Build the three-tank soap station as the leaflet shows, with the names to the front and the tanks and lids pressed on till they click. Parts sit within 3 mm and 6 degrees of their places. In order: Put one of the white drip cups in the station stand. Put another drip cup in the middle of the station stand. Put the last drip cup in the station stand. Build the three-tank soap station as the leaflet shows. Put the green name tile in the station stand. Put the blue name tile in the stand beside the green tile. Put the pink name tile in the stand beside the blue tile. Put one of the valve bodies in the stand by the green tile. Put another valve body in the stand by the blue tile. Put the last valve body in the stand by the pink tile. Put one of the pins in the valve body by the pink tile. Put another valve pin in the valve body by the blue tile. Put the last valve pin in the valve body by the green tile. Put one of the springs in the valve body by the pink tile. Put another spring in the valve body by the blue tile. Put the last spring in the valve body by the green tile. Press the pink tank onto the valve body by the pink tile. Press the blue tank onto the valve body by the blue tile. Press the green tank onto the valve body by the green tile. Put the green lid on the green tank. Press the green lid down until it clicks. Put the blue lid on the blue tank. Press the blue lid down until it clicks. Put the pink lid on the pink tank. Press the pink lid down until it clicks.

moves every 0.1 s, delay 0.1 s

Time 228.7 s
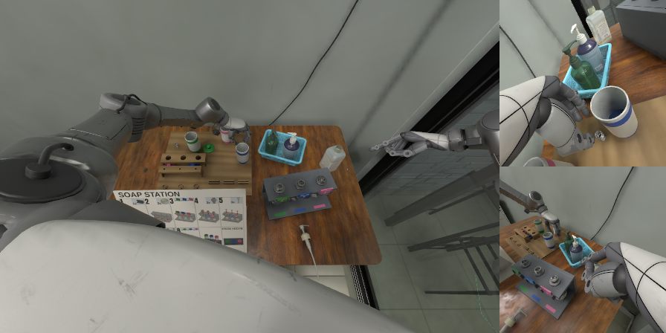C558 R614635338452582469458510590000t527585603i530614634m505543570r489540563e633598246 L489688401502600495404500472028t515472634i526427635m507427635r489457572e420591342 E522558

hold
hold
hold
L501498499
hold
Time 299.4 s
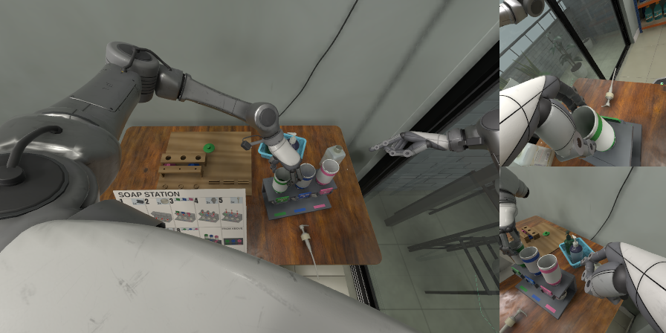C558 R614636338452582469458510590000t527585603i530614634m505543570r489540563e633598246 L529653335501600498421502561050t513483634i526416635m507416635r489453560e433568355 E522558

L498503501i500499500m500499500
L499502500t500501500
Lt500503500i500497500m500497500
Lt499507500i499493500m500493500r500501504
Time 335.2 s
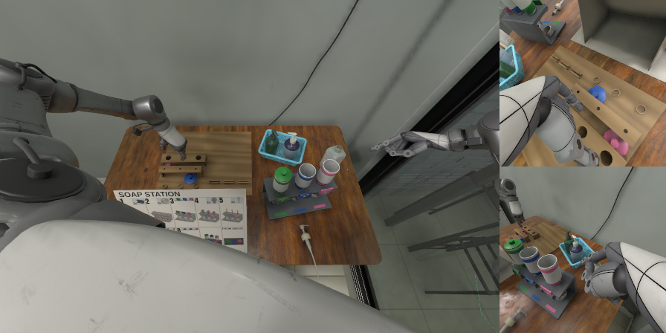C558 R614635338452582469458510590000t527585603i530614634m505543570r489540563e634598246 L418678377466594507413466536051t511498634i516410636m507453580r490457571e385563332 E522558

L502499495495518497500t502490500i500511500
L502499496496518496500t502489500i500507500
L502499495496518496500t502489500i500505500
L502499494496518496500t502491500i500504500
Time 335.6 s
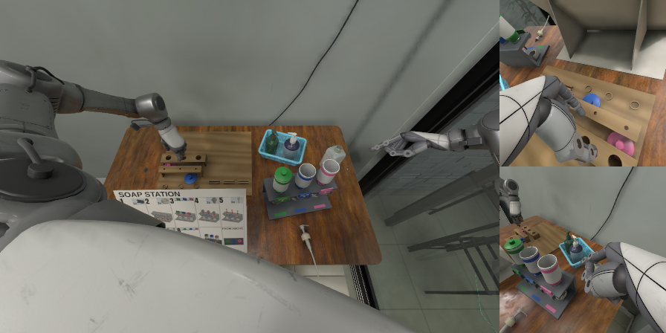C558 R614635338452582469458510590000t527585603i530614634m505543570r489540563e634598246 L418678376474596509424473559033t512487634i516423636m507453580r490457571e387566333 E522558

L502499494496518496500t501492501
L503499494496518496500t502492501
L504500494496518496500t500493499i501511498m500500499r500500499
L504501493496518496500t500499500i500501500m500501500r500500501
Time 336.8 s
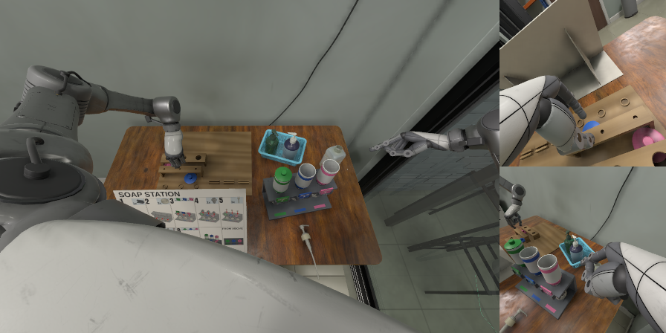C558 R614635338452582469458510590000t527585603i530614634m505543570r489540563e634598246 L423680368498600502490498599015t515472634i517428636m507453581r489457572e397572339 E522558

L505501493500518501500
L505501492502518502500
L506501491503519503500
L506502491503519503500
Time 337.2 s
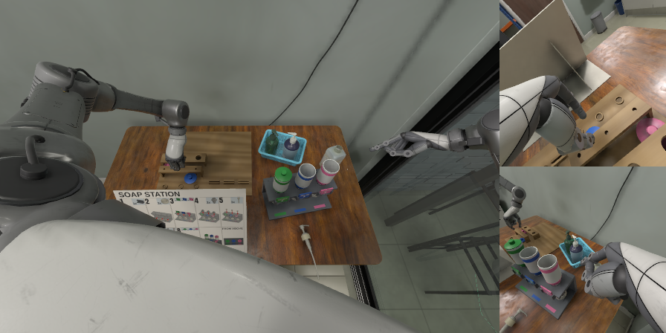C558 R614635338452582469458510590000t527585603i530614634m505543570r489540563e634598246 L425681366498600503517498599016t515472634i517427636m507453581r489457572e399571341 E522558

L506502491503518503500
L505502491502518503500e513495509
L505502492502519503500e514495509
L505502493503519503500
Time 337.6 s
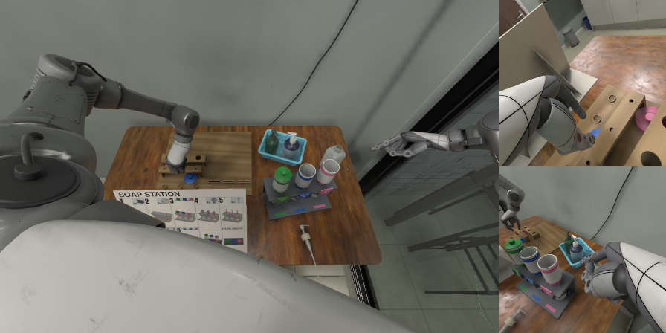C558 R614635338452582469458510590000t527585603i530614634m505543570r489540563e634598246 L427682362496600508543495590016t515472634i517427636m507453581r489457572e403568343 E522558

L504502493503518503500
L503502493503518503500
L504501493503519503500
L504502493503519504500
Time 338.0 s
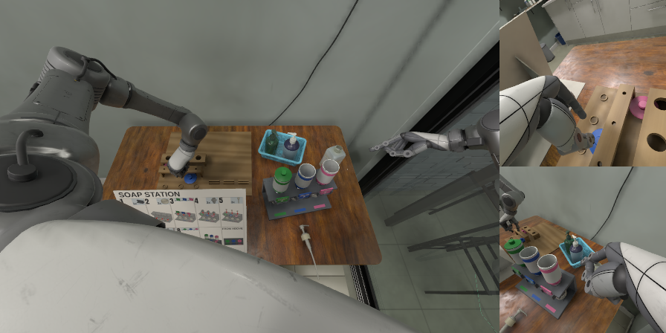C558 R614636338452582469458510590000t527585603i530614634m505543570r489540563e633598246 L429684360495599514567493574016t515472634i517427636m507453581r489457572e406567346 E522558

L503502495503518504500
L502502496503518503500
L502502495502518503500
L502502495502519503500
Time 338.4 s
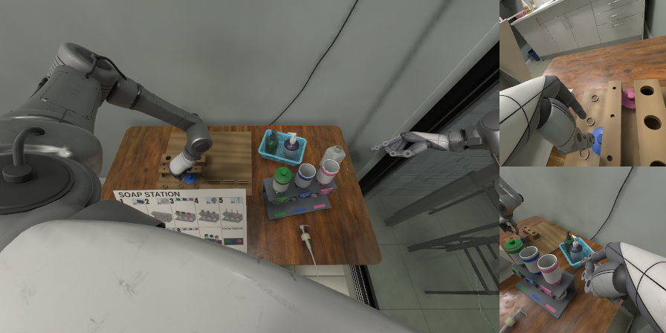C558 R614636338452582469458510590000t527585603i530614634m505543570r489540563e633598246 L430685359495598520585494553016t515472634i517427636m507453581r489457572e410566348 E522558

L502502496503519503500
L501502497503518503500
L501502497503518503500
L500502498503518503500
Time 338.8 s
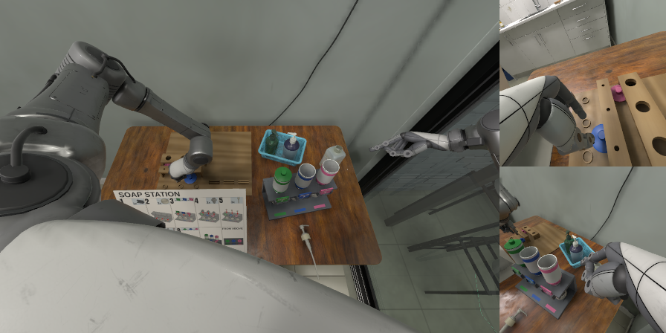C558 R614636338452582469458510590000t527585603i530614634m505543570r489540563e633598246 L431686358497597524596496527016t515472634i517427636m507453581r489457572e414566350 E522558

L500502498503517503500
L500501499503514502500
L500500499502510502500
L500500499501505501500
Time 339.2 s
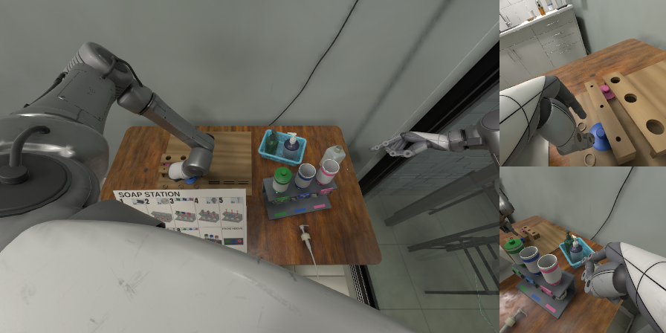C558 R614636338452582469458510590000t527585603i530614634m505543570r489540563e633598246 L431687357500596528600499503016t515472634i517427636m507453581r489457572e417567350 E522558

hold
hold
hold
hold
L498511502
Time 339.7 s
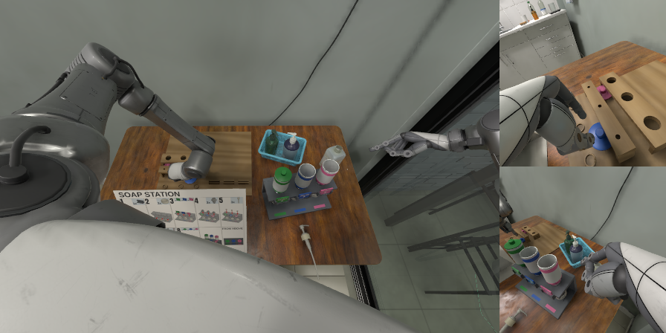C558 R614636338452582469458510590000t527585603i530614634m505543570r489540563e633598246 L432687357501596529600500498016t515472634i517427636m507453581r489457572e418567351 E522558

L497523506
L498527508
L499525507501500501500e513520498
L500519505
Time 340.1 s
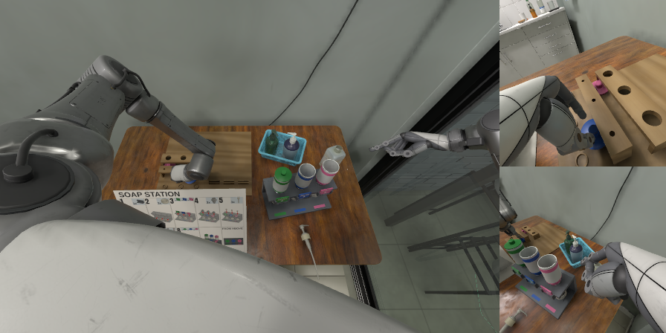C558 R614636338452582469458510590000t527585603i530614634m505543570r489540563e633598246 L431697360501596529600500498016t515472634i517427636m507453581r489457572e420573350 E522558

L500513503
L499506501
hold
L499500499
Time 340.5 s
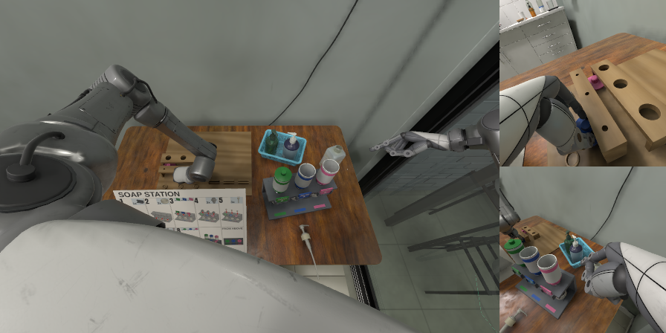C558 R614635338452582469458510590000t527585603i530614634m505543570r489540563e633598246 L431701362500595530600501498015t515472634i517427636m507453581r489457572e423578349 E522558

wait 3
R499499499
Lt500501500
hold
R499499499
hold
hold
Lt501497500i500504500
Lt501494500i500505500
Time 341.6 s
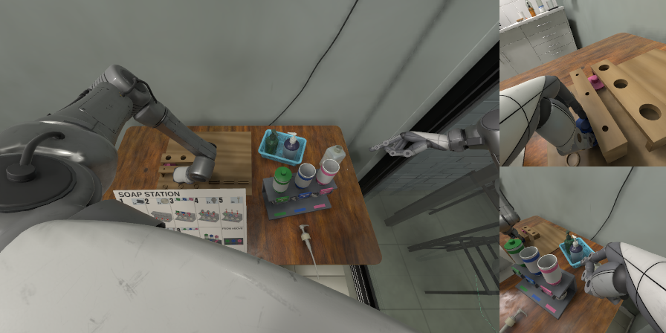C558 R614635338452582469458510590000t527585603i530614634m505543570r489540563e633598246 L431701362500596530600500498015t515472634i517427636m507453581r489457572e423578349 E522558

Lt502490500i500506500
Lt501496500i500506500
Lt501496500i500501499
Lt500497499i501506498
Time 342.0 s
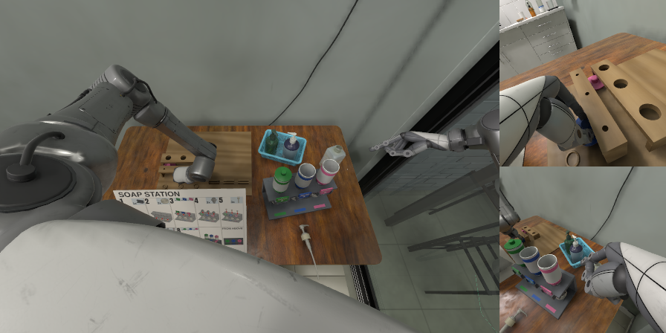C558 R614635338452582469458510590000t527585603i530614634m505543570r489540563e633598246 L431701362500596530600501498007t516466634i517432636m507453581r489457572e423578349 E522558

Lt501486496i502515495m500500497r500500497
Lt502477492i504523492
Lt502475490i504525490m500500496r500500497
Lt502482494i503517494m500500497r500500497
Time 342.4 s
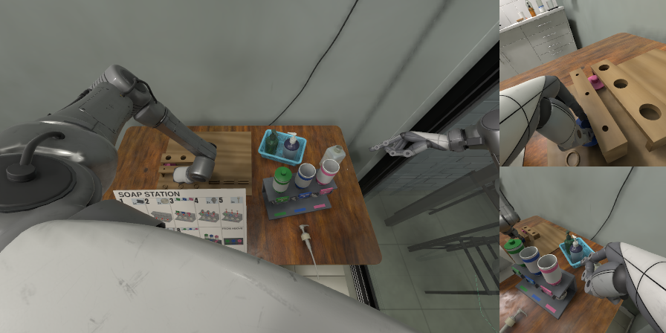C558 R614635338452582469458510590000t527585603i530614634m505543570r489540563e633598246 L431701362500596530600501498005t516464634i517435635m507452578r490457569e423578349 E522558

L500497496t501489497i502510497m500500497r500500497
L500491489t501490497m500500497r500500497
L500486485t501489497m500500497r500500497
L499482485t501489497m500500497r500499497
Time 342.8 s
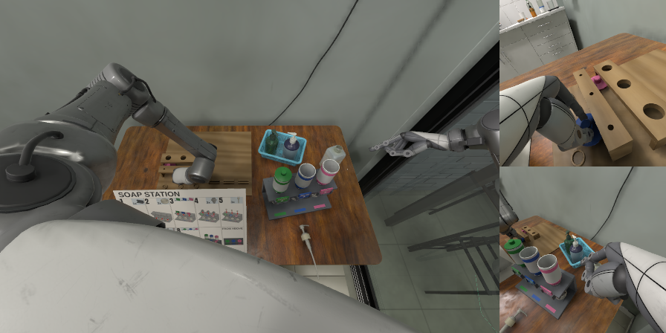C558 R614635338452582469458510590000t527585603i530614634m505543570r489540563e633598246 L431699359500596530600500498005t516465634i517434635m507452574r490457566e422577349 E522558

L501482489499497499500t501486496i502513496m500500497r500499497
L505484494497491498500t501484495i502516495m500500497r500499497
L513483498496486498500t502481493i503518493m500500497r500499498
L524478498496484498500t502479492i503521492m500500497
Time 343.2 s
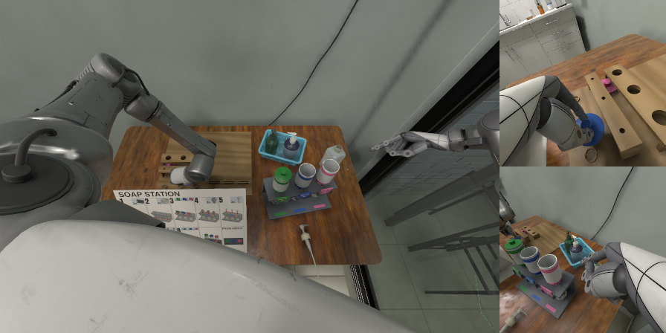C558 R614635338452582469458510590000t527585603i530614634m505543570r489540563e633598247 L432692355499596527600499507005t516465634i517434635m507452571r489456562e419572350 E522558

L534474497496483498500t503476491i504523491m500499497r499498499
R500499499 L540471495496483498500t503475490i504524490
L541471495496484497500t503475490
L539473495495483497500t503476491
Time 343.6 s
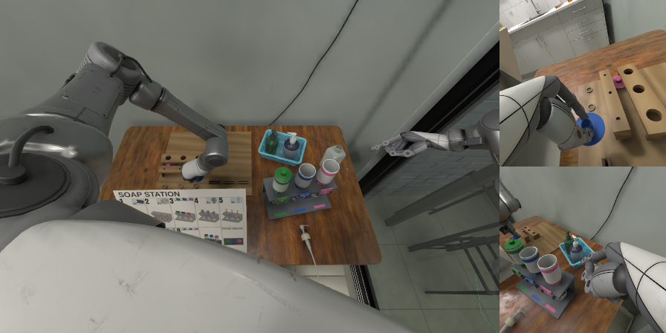C558 R614635338452582469458510590000t527585603i530614634m505543570r489540563e633598246 L447681353496598522595497531004t516464634i521435636m507451567r489454560e422568352 E522558

L537475496495482497500t502477491
L536477496495482497500t503477491e514494505
L536477496496482497500t503476491e513496504
L536476496496481497500e511498503
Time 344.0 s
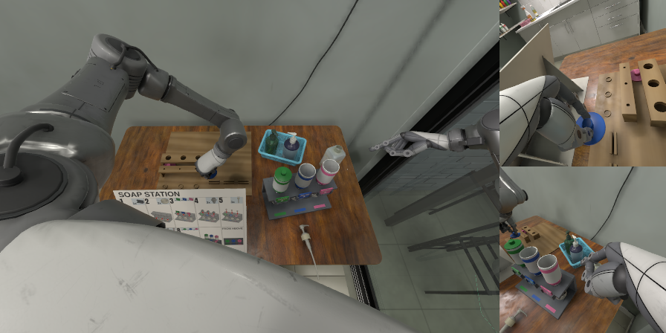C558 R614635338452582469458510590000t527585603i530614634m505543570r489540563e633598246 L462671351495599514584496554004t516463634i523435636m507451567r489453560e426565354 E522558

L536476495495481497500
L535476495495482497500
L535476495496482496500
L535476496496482496500
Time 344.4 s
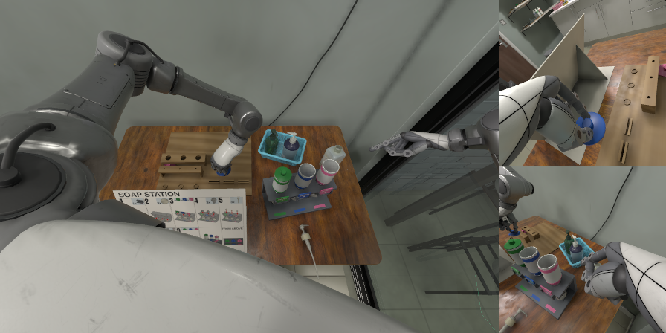C558 R614635338452582469458510590000t527585603i530614634m505543570r489540563e633598246 L477661349496600506566498575004t516463634i523435636m507451567r489453560e430564355 E522558

L536475496496482497500t506476491
L538474495496482499500t506476490i498525489
L541473494498482501500t507476491
L543472494499483503500t507476491
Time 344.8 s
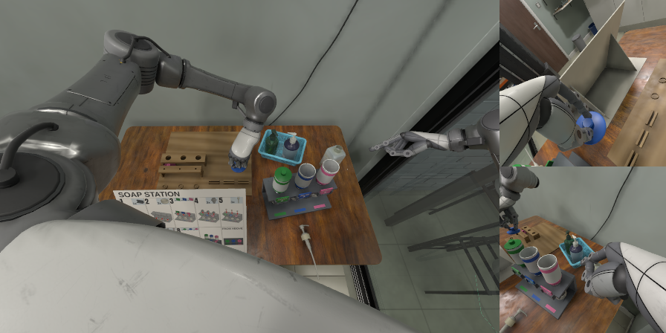C558 R614635338452582469458510590000t527585603i530614634m505543570r489540563e633598246 L493650347497600500544501590002t516463633i530437635m507451567r489453560e435563356 E522558

L545470493500483504500t508477491i489525487
L546469493500483504500t509477491
L545469493500483504500t510478491
L545469493500483504500t511476490i500524490
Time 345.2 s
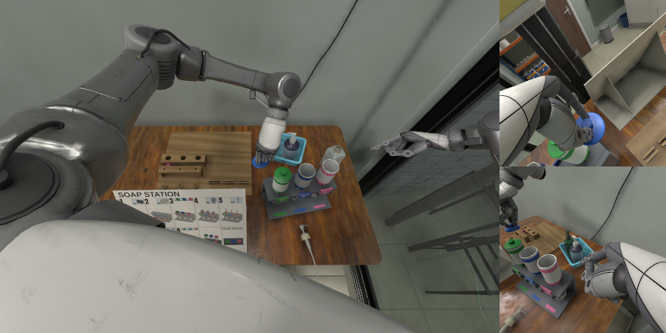C558 R614635338452582469458510590000t527585603i530614634m505543570r489540563e633598246 L513637345491600499520503598005t516464634i519435635m507451567r489453560e446561357 E522558

L544470494500483504500t511475490i503521492
L544470494500483503500t511475490
L544472494500483503500t511475490
L542476494500483504500t511475490i504522491
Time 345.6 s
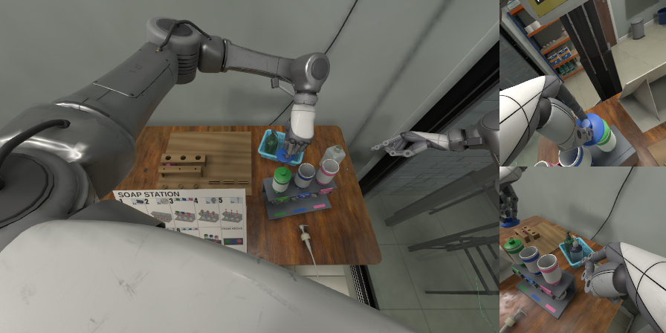C558 R614635338452582469458510590000t527585603i530614634m505543570r489540563e633598246 L532625342485599495495504600005t516464634i517434635m507451567r489453560e459558357 E522558

L537486494500482504500t511475490
L531497496500482504500t511475490
L523511497500482504500t511476490
L516525498500482504500t511476490
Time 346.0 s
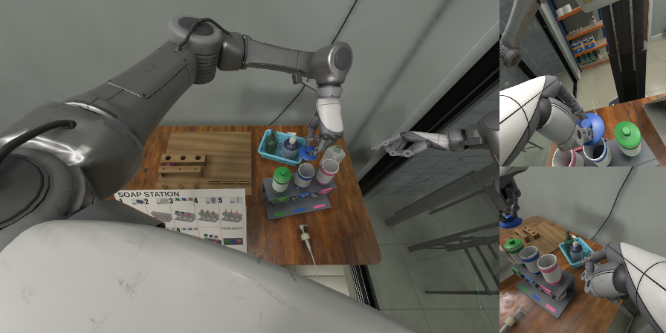C558 R613635338452582469458510590000t527585603i530614634m505543570r489540563e633598246 L547620340479597490469503595005t516463634i517434635m507451567r489453560e470556356 E522558

L508534499500484504500t511476490
L502538500500486503500t511476491i504523491
L499537500501488502500t511476491
L498532500501490502500t511476491
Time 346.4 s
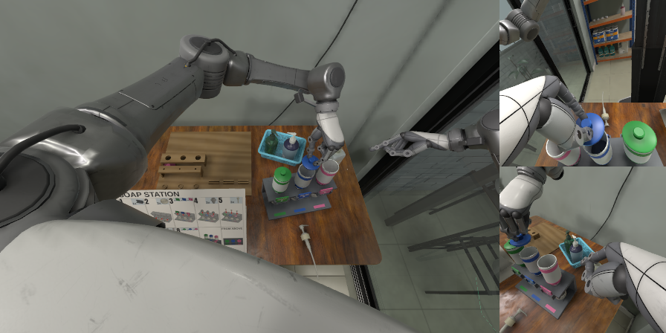C558 R613635338452582469458510590000t527585603i530614634m505543570r489540563e633598246 L551634340476596484448501586004t516463633i518434636m507451567r489453560e473564353 E522558

L497521500501493501500t511477491i502524490
L498509499t511477491i502525490
Lt511480492i502521492
L498499499t507488496i502513496r500500499
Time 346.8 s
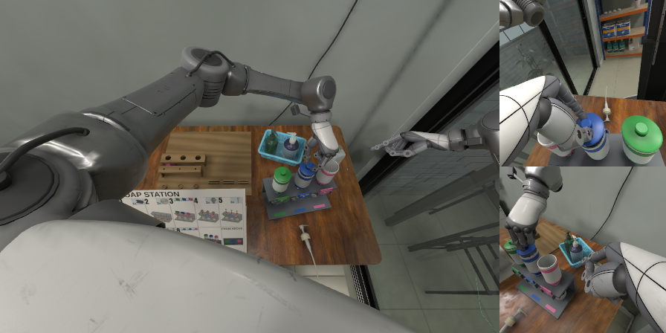C558 R613635338452582469458510590000t527585603i530614634m505543570r489540563e633598246 L551642340476595483441500581004t516463633i517434635m507451567r489453560e472569352 E522558

Lt505491498i501511497
Lt505490498
Lt506490497
R497498499 L497500499t506489497r500500501
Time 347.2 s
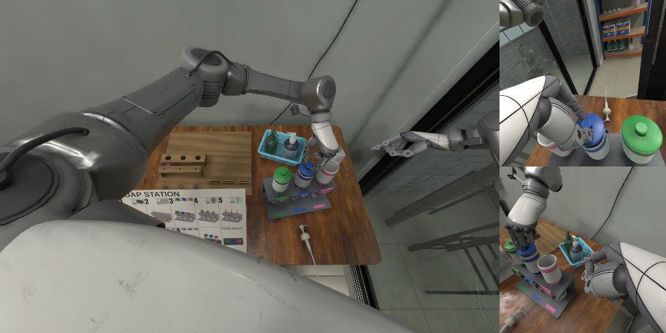C558 R613635338452582469458510590000t527585603i530614634m505543570r489540563e633598246 L551642340476596483442500581005t516464634i517433636m507451567r489453559e472569352 E522558

Lt506490497
R498499499 Lt506490497
L498499500t506490497
Lt506490497
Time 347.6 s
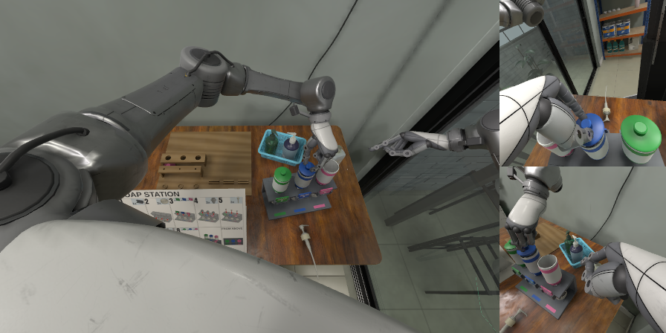C558 R613635338452582469458510590000t527585603i530614634m505543570r489540563e633598246 L551642340476596483442500581005t516464634i516433636m507451567r489453560e472570352 E522558

Lt506490497
L499499499500500497500t506490497
L499499500500500495500t506490497
L498501500500500496500t505490497
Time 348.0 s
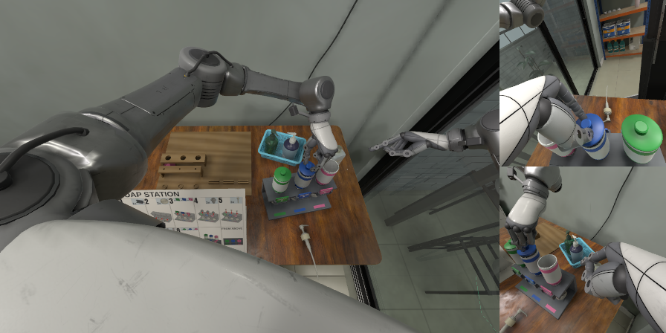C558 R613635338452582469458510590000t527585603i530614634m505543570r489540563e633598246 L551642340478596483442501581005t516464634i516433636m507451567r489453560e471570352 E522558

L498503499500500498500t505490497
L499504499t505490497
L499504499t505490497
Lt505490497
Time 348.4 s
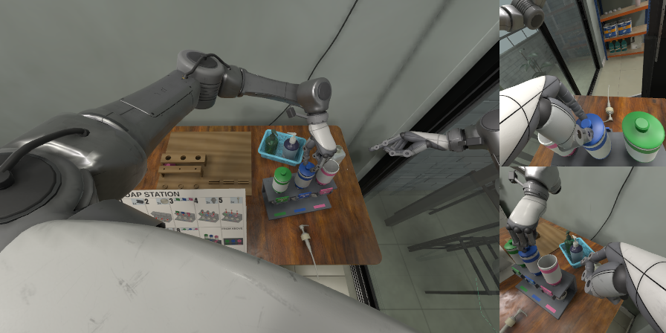C558 R613635338452582469458510590000t527585603i530614634m505543570r489540563e633598246 L551644340481597483442503581005t516464634i516433636m507451567r489453560e470571352 E522558

Lt505490497
Lt505490497
Lt505490497
Lt504493498i501509497
Lt501498499i500503499
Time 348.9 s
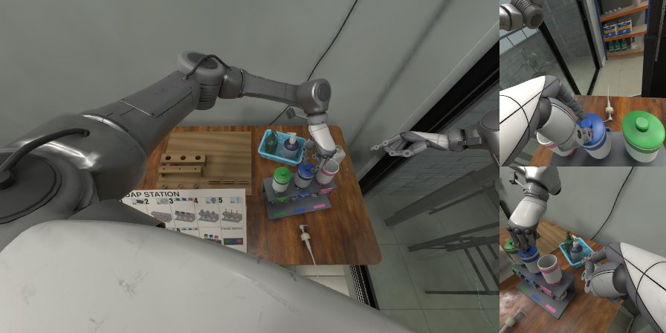C558 R613635338452582469458510590000t527585603i530614634m505543570r489540563e633598246 L551644340481597483442503581005t516464634i516433636m507451567r489453560e470572352 E522558

L499500500t500501500i500499500
hold
L498499499t500501500i500499500
Li500499500
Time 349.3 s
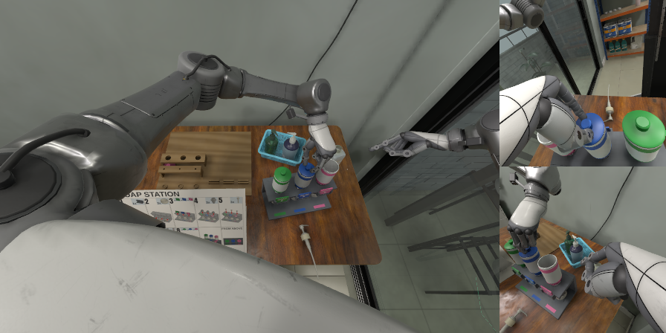C558 R613635338452582469458510590000t527585603i530614634m505543570r489540563e633598246 L551645340481597483442503581008t516465634i516432636m507451567r489453560e470572352 E522558

Lt500503500i500497500
Lt499506500i500493500m500502503r500501503
Li500495499m500500505r500501506
Lm500501509
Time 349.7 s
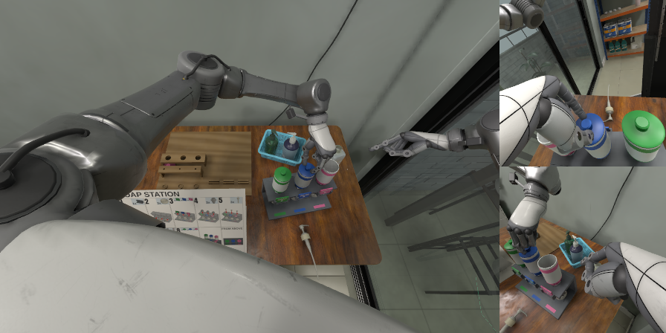C558 R613635338452582469458510590000t527585603i530614634m505543570r489540563e633598246 L551644340481597483442503581012t516468634i516428636m507452568r489454561e470572352 E522558

Lm500501508r500501506
Lt500501500m499501507r501501505
L498499499500500499500r501502504
L498499498503500496500m500500502
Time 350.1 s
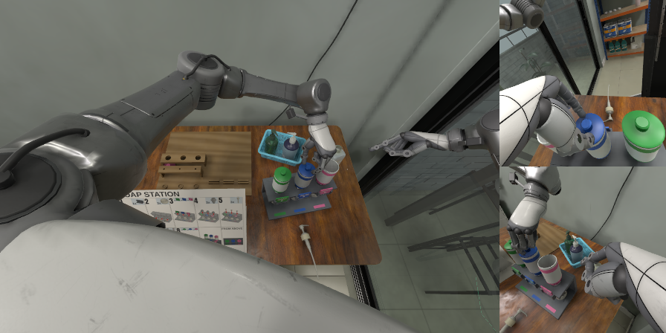C558 R613635338452582469458510590000t527585603i530614634m505543570r489540563e633598246 L551644340481597483442503581016t515472634i516425635m507453577r489455569e470572352 E522558

L497498498507500492500m500500502r500501501
L496498497509500490500
L496498497510499489500
L496499498508499491500
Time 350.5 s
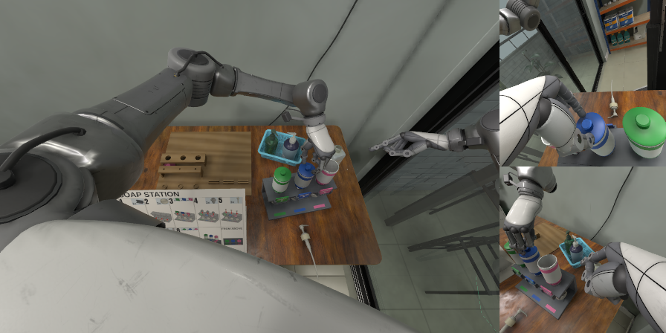C558 R613635338452582469458510590000t527585603i530614634m505543570r489540563e633598246 L551644340490599491442501581017t515472634i517425635m507454580r489457571e464570354 E522558

L497500498505500493500
L498503499
R499499500 L499506500
L499508500
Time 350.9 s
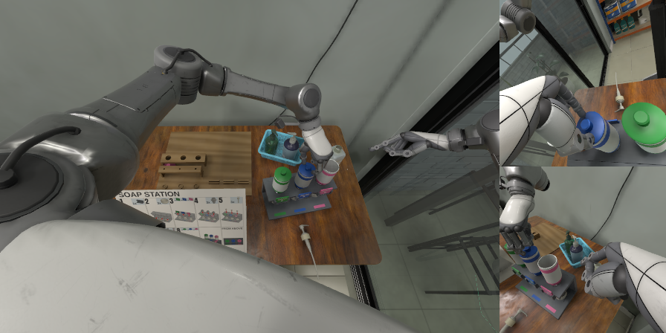C558 R613635338452582469458510590000t527585603i530614634m505543570r489540563e633598246 L551645340500600500442500581017t515472634i517425635m507453580r489457571e458570355 E522558

L498510500t500495499i500504499m500500499
L498511500t500493499i500505499m500500497r500499498
L498512501t500493499
Lt500492499m500500497r500500497
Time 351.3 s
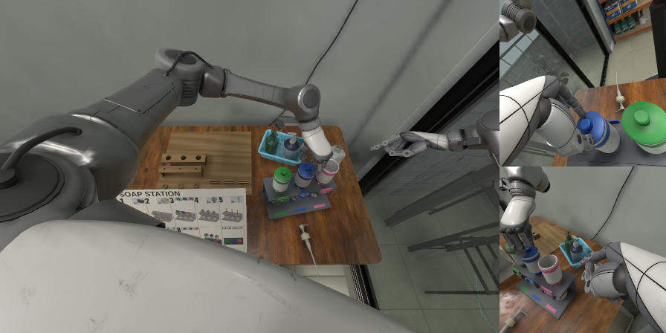C558 R613635339452582469458510590000t527585603i530614634m505543570r489540563e633598247 L551646340501600499442501581018t515474634i517426634m507453579r489457571e459571355 E522558

L498510501t500492499r500500498
L498506500t500493499
L498501500t500493499
L498494500
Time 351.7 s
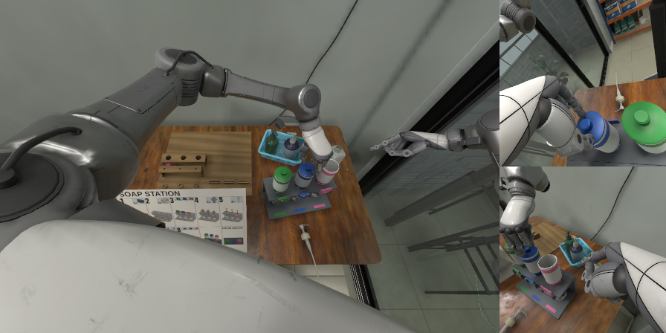C558 R613636339452582469458510590000t527585603i530614634m505543570r489540563e633598247 L551645340500600499442501581017t515473634i517426634m507453576r489456568e459571355 E522558

L498486499
L499478498t500496499i500503500
L498477498t499505501i499496502m500500502r500501504
L498485499
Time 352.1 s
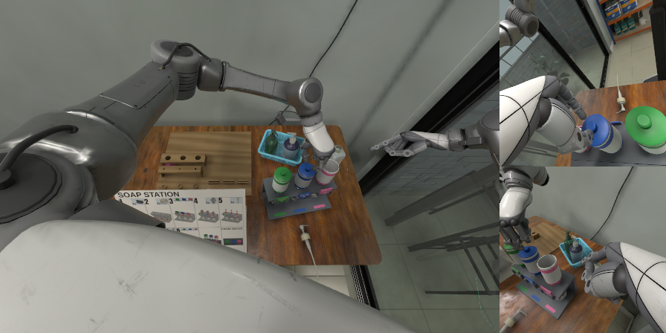C558 R613635338452582469458510590000t527585603i530614634m505543570r489540563e633598246 L551639340500600500442500581008t516466633i517430634m507454576r489456568e457567355 E522558

Lm500500502
Lm500500502
hold
L496499499t500498500i500503499m500499502
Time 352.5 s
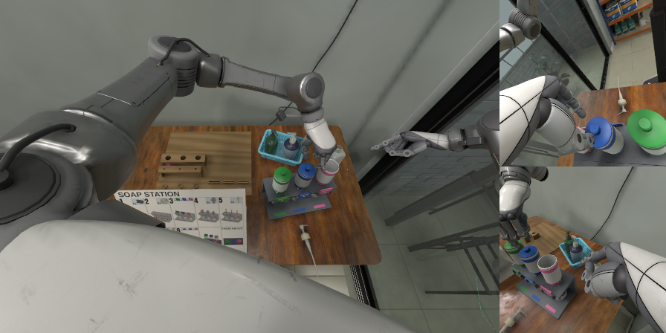C558 R613635338452582469458510590000t527585603i530614634m505543570r489540563e633598246 L551637340500600500442500581016t515472634i516425636m507454579r489457571e457565356 E522558

L486500501501498500500t501495499i501506498m500499501r500500499
L474501504501495500500t500499500i500503500r500499500e476495502
L465502507501493500500t500497500i500503500
L462501508501493500500t500490498i501509498m500500497r500499498
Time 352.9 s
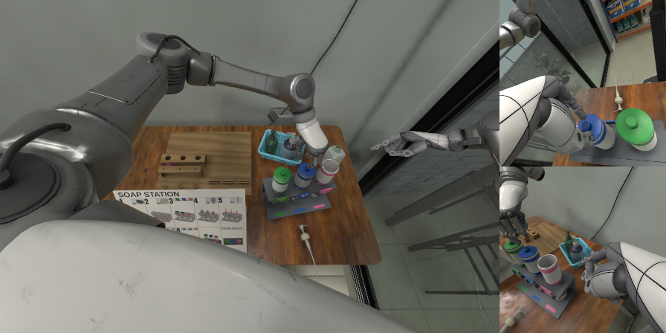C558 R613636338452582469458510590000t527585603i530614634m505543570r489540563e633598246 L544638341500600501438499578012t515470634i517429635m507453580r489457571e451564357 E522558

L461502508501493500500t500501500i500499500m500500501r500501500
L461502508500493500500r500501500
L461503508500493500500
L461502507501493500500
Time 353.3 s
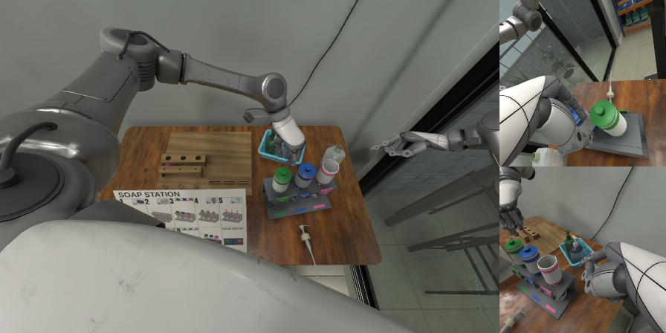C558 R613636338452582469458510590000t527585603i530614634m505543570r489540563e633598246 L528639345500600502430499571011t515469634i517429635m507453580r489457571e434562356 E522558

L462503507501493500500
L462504507501493501500
L462507507501493501500
L462508508501494500500
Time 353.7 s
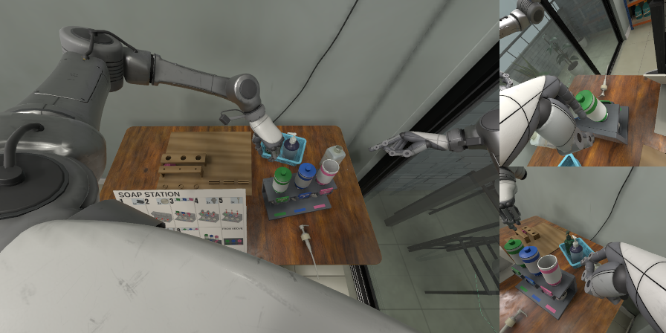C558 R613636338452582469458510590000t527585603i530614634m505543570r489540563e633598246 L512640349500600504423497563013t515470634i517428635m507453581r489457571e418559353 E522558

L463510508501494500500
L463511507501493500500
L464512507501493500500
L465513507501494501500
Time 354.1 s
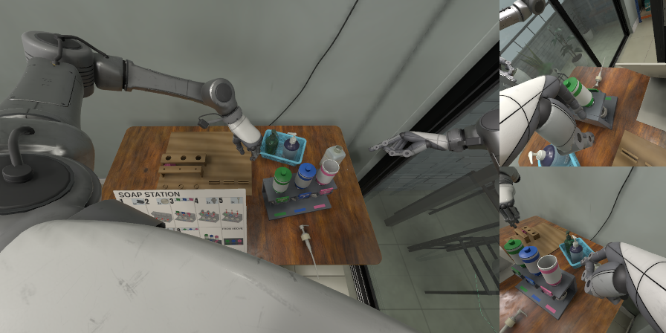C558 R613636339452582469458510590000t527585603i530614634m505543570r489540563e633598246 L496645353499600505417497555013t515470634i517428635m507453581r489457571e404559347 E522558

L465515507501494501500
L465515507501493500500
L465515506501493500500
L466515506501494500500
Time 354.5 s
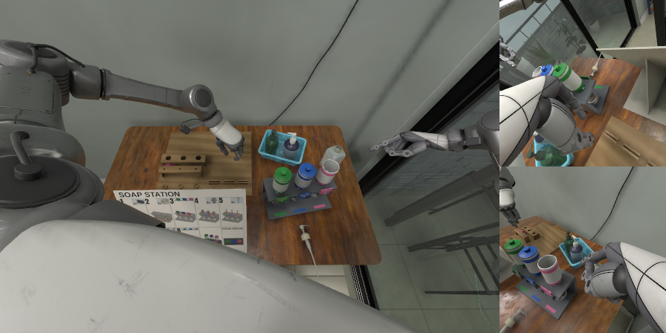C558 R613636339452582469458510590000t527585603i530614634m505543570r489540563e633598246 L481652356498600506412496547013t515470634i517428635m507453581r489457571e394560340 E522558

L466515507501494500500
L465515507501494500500
L465516506501493501500
L465515506502493501500
